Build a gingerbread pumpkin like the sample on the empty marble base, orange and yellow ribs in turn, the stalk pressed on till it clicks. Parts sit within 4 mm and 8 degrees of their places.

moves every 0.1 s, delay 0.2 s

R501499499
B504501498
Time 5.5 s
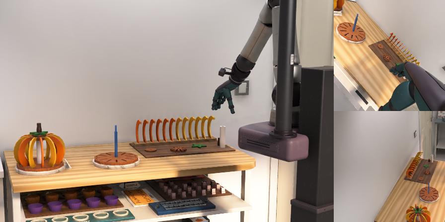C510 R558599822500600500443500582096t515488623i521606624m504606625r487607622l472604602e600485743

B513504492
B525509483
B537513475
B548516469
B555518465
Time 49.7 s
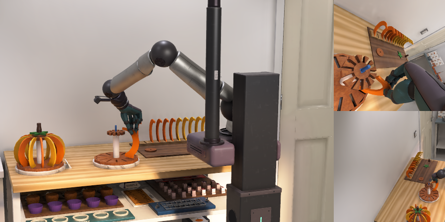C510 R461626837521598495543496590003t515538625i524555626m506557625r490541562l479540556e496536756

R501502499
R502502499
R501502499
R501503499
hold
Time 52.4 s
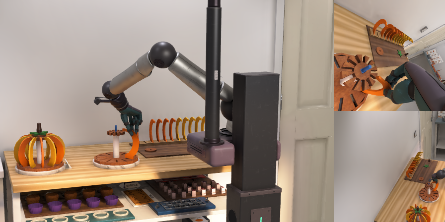C510 R461628837521598494546496589003t514538625i524555626m506557625r490541562l479540556e495537757

Rt502505499
hold
hold
R502500500499499499500
R503500500498498499500
R501500501498498498500
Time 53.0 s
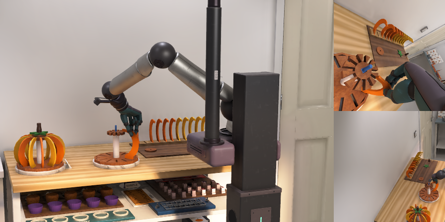C510 R461628837521598494546496589003t515538625i524555626m506557625r490541562l479540556e495537757

R499500501498499497500
R497500501498500496500
R497500502498500496500
R497500502498500496500
R498500501498500497500
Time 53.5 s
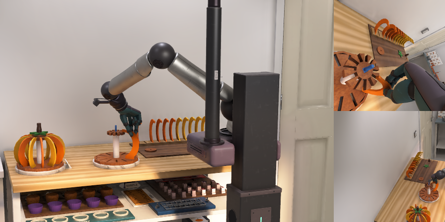C510 R460628837524597491544497590003t515538625i524555626m506557625r490541562l479540556e494538759

R498500500499500498500
R500500500
hold
hold
R500501500499499500500
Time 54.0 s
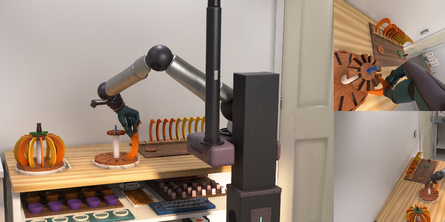C510 R459629838528595489544497590003t515538625i524555626m506557625r490541562l479540556e492541761

R499503500499499499500
R499505500
R499505500499499499500t501504499i500498500
Rt500501500i500499500m500499500
Rt500499500i500501500m500501500
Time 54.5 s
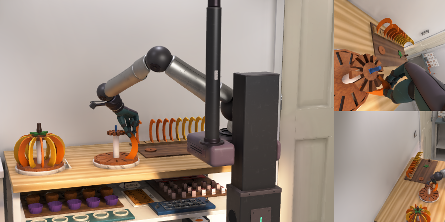C510 R458630838529595489543498590003t515538625i524555626m506557625r490541562l479540556e491542762

Rt500497500i500503500m500504500
Rt500496500i500504500m500505500
Rm500503500
Rm500499500r500500502l500500502
Rt500500499
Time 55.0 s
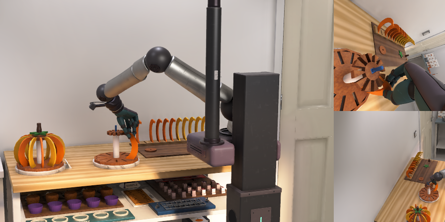C510 R458631838530595488543498590012t514534625i524559626m506561625r490541562l479540556e491542762

Ri500500499m500499500r500500502
Rr500500502l500500501
Rl500500501
Rr500500502
hold
Rl501499501
hold
R502493500
R502482500500501500500
R509474509501502501500t500498500i500502500m500502500
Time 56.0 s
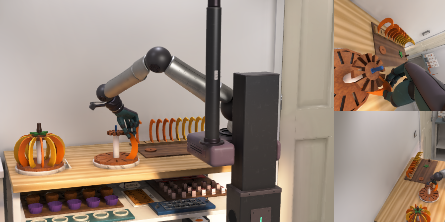C510 R458631838530595488543498590011t515534624i524559625m506559625r490541566l479539559e491542762

R520474522501505502500
R533480539502508504500
R544488553503511506500
R550494561504512507500
R554497565505513507500
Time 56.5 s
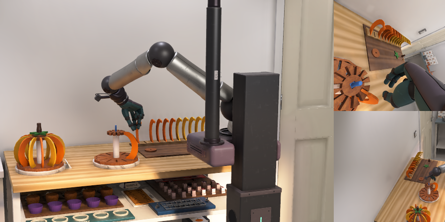C510 R466622848525596488549498587014t514532624i524561625m506561625r490541566l479539560e494537767

R555498567505513507500
R555499567505513507500
R555499567506513507500
R555499566506513507500
R555499566506513507500
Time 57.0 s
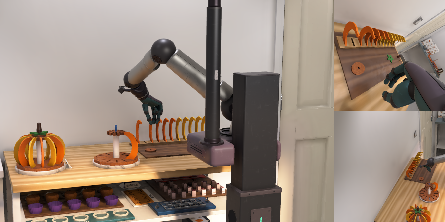C510 R487622876514599490565498576014t514532624i524561625m506561625r490541566l479539560e496535782

R555499566506513507500
R555499567507513506500
R555499566507513506500
R555499566507513506500
R555499565507513506500
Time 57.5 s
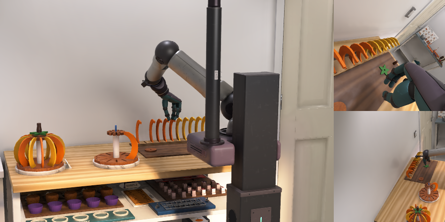C510 R506622901504600496577499564014t514532624i524561625m506561625r490541566l479539560e499538799

R555499565508513505500
R554499566508513505500
R554499565508513504500
R553499564508513504500
R550500559508512504500
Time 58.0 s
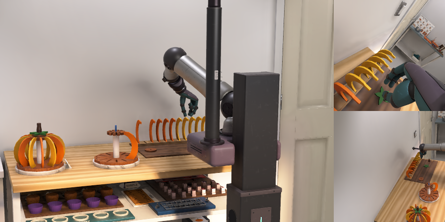C510 R527622928497600506587500549014t514532624i524561625m506561625r490541566l479539560e508545821

R544500552507511503500
R536503542506509503500
R526507531504506502500
R517508519503504501500
R509506509
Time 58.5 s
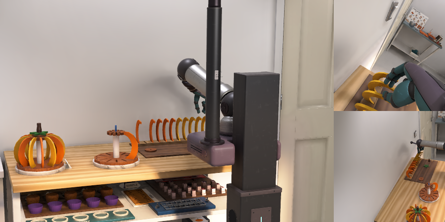C510 R546622952494599516594500534014t514532624i524561625m506561625r490541566l479539560e525561843

R504502503
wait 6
R500499499
hold
hold
hold
R501508498
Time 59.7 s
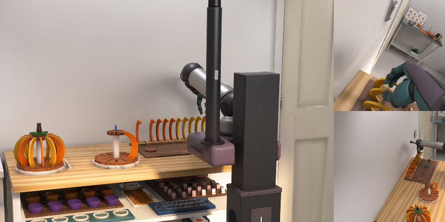C510 R548624955494598518595500532014t514532624i524561625m506561625r490541566l479539560e527564846

R501516498
R501522498
R501522499
R501516499
R501508499501500501500
hold
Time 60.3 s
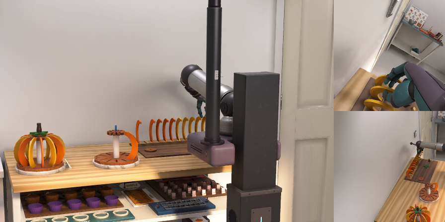C510 R548631955494598518595500532014t514532624i524561625m506561625r490541566l479539560e526567846

Rt501505500i500496500m500496500
hold
Rt500505500i500496500m500496500
R501500499t500504500i500495500m500496500
Rt500504500m500496500
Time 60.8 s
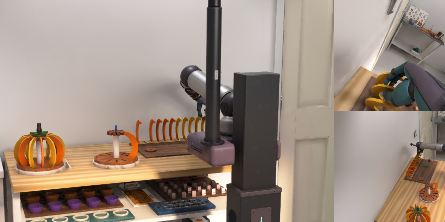C510 R548632955494598518595500532006t515536624i524558625m506557625r490541566l479539560e526566846

Rt500499500i500495500m500501500
Rt500503499i499499500m500499500r500500499
Rt500505498m500499499r500500498l500500498
Rt500507498i499499499m500497499r500500497
Rr500500497l500500498
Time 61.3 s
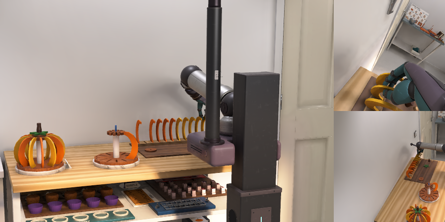C510 R548632955494598518595500532004t515536625i524554626m506556625r490540566l479539560e526566846

Rt501505499r500500497l500501498
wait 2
R502489498
R502479496
R504469490e494482492
R506464483
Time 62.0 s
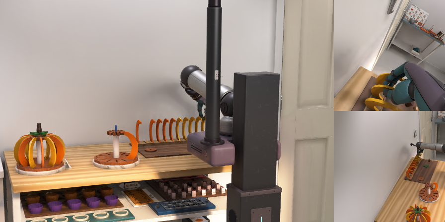C510 R548632955494598518595500532003t515537625i524555626m507555625r490540562l479540556e526566846

R510458472
R513453461500498500500
R510453450499490500500
R503457444499481499500
R493469444499471499500
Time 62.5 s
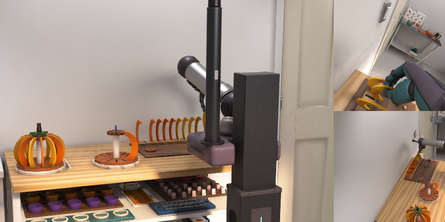C510 R550617947493598519595500533003t515537625i524555626m507555625r490540562l479540556e522553838

R485480449499464499500
R479491455499460499500
R476497461498458499500
R474500465497458499500
R473501468494458499500
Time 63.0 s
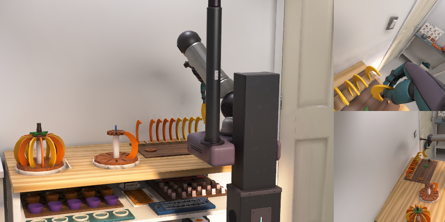C510 R546605925487598513571500570003t515537625i524555626m507555625r490540562l479540556e526522813

R473502471490459499500
R473502473487459500500
R473502473488459501500
R473502472491459503500
R473501470498459504500
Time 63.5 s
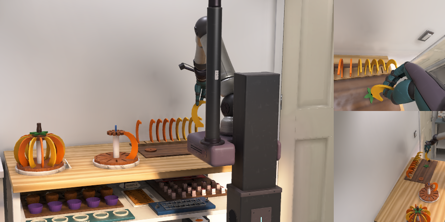C510 R536606913486599496527508596003t515537625i524555626m507555625r490540562l479540556e541513809

R473502469505460505500t499504499
R473502469511461505500
R474503468513461505500
R473503469510461504500
R472503469506459502500
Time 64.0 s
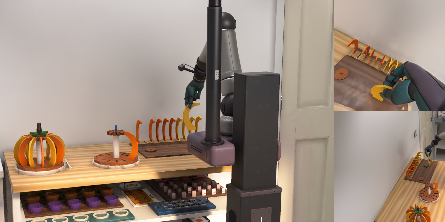C510 R523608900488599487465508593003t515537625i524555626m507555625r490540562l479540556e560509807

R471503469503458501500
R470504468501457501500
R471504468501457500500
R471504468501457500500
R471504468501457500500e499511520
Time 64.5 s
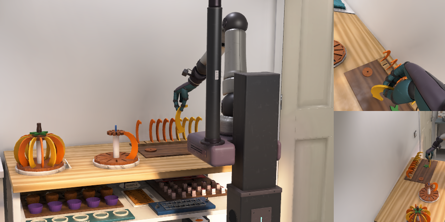C510 R512609887493599489419501559003t515537625i524555626m507555625r490540562l479540556e569511812

R470504468501458500500
R470504468501458500500
R470504468501458501500
R471503467501457501500
R471504467500457501500
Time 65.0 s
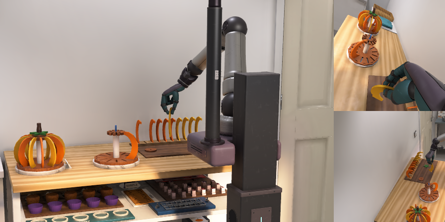C510 R500611875500599489400501503003t515537625i524555626m507555625r490540562l479540556e567515820

R471504467501457500500
R471504468501458500500t501505498
R471504469501458500500
R471505470500458501500
R470506471500458501500
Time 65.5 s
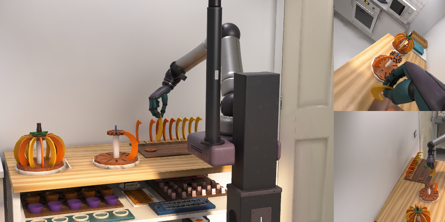C510 R489613863505599491413500451003t515537625i524555626m507555625r490540562l479540556e562521827

R470507472501458501500
R469509474501457501500
R469511477501458501500
R470513483500460501500
R472515489500465501500
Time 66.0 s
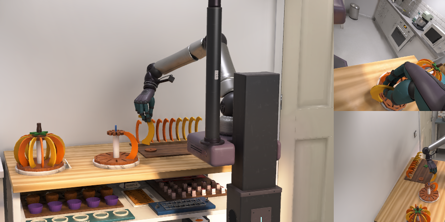C510 R476616852508600497456500410003t515537624i524555626m507555625r490540562l479540556e548530834

R477514493500472501500
R483513496500479500500
R489513497500485500500
R493514498500489500500
R496510498
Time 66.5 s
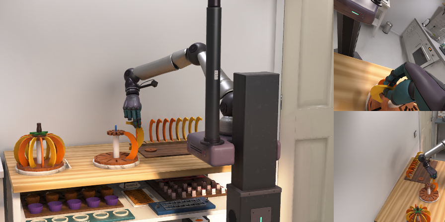C510 R465622847508600500504500400003t515537624i524555626m507555625r490540562l479540556e530544837

hold
R500501499501499501500
hold
hold
Rt500504499
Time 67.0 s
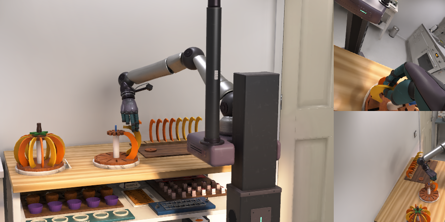C510 R463625847507600501511500401003t515537624i524555626m507555625r490540562l479540556e528546838

R502500499499500500500
R502501498497499500500
R502502498496499500500
R502502498
hold
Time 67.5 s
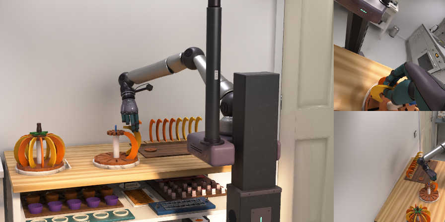C510 R463626847507600500512499401003t515537624i524555626m507555625r490540562l479540556e528547838

R502501499
hold
R501501499
R501501499
R501502499
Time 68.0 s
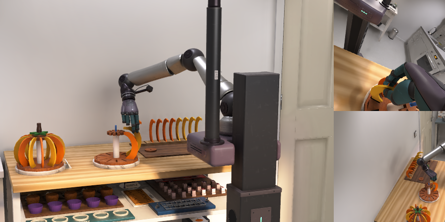C510 R463627846507600498512497401003t515537624i524555626m507555625r490540562l479540556e527548839

R502502499
R502502500
R502502500
hold
R501500499
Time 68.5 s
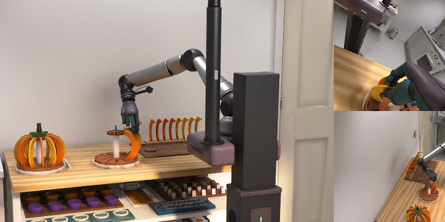C510 R463627846507600498512497401003t515537624i524555626m507555625r490540562l479540556e527548839

hold
R501499499
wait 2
R502499501499500499500
R502499502498499498500
R500500502498499497500
R498500501499499496500
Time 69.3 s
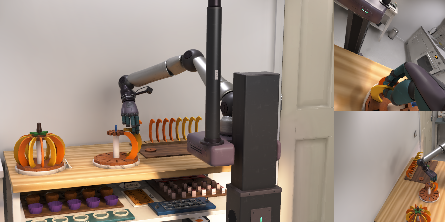C510 R463628846507600498512497401003t515537624i524555626m507555625r490540562l479540556e527548839

R497500500501500495500
R496499499501500495500
R497500499501500496500
R497501499501500497500
R499500499501500498500
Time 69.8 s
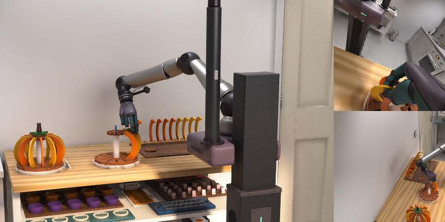C510 R462628847514599497513495401003t515537624i524555626m507555625r490540562l479540556e522552838

hold
R501499499
hold
hold
R499501499496501498500
R498503500493501496500
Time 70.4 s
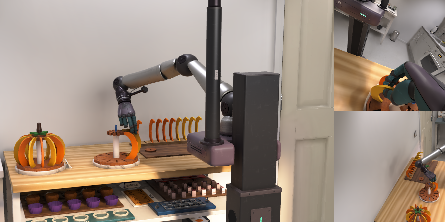C510 R461628847516599498513496401003t515537624i524555626m507555625r490540562l479540556e521553838

R498505500492501496500
R499506500493501496500t500503499m500498499
Rt500501500i500499500m500499500
Rt500499500i500501500m500501500
Rt500497500i500503500m500503500
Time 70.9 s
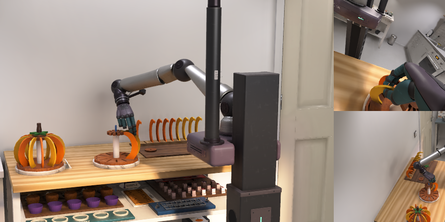C510 R460630847521597489511487401003t515537624i524555626m507555625r490540562l479540556e517561839

Rt500497500i500503500m500503500
hold
Rt500499500
hold
Rt500501500
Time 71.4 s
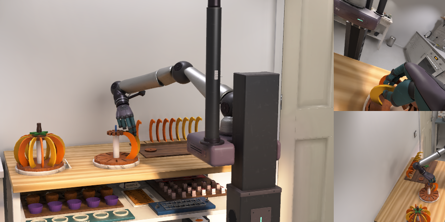C510 R460630847521597488511486402010t515534624i524559626m507558626r490540562l479540556e517561839

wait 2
R501488499
R501476500500502501500t500498500i500503500m500503500r500500501l500500501
R502462503500507503500r500500502l500500502
R503457509501513506500t500498500l500499502
R505464525502522509500r500500502l500499502
